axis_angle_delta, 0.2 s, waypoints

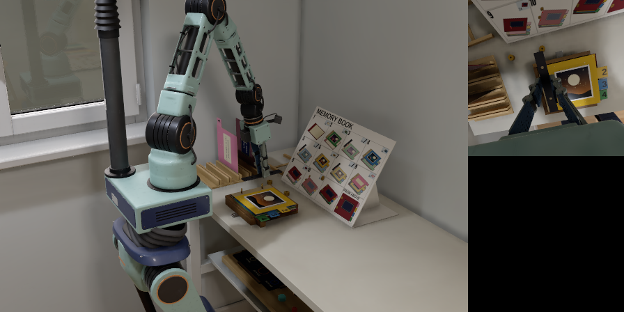R 427 175 114, 19 0 -98, 2 -100 0, 21. Base. Camera -582 -1499 954, 44 82 -37, 88 -48 -1

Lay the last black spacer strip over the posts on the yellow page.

position: -0.9 -1.3 -1.6; rotation: -0.24 0.13 -0.96 1.6; gripper: 0.0
base: 0.0 0.0 0.0
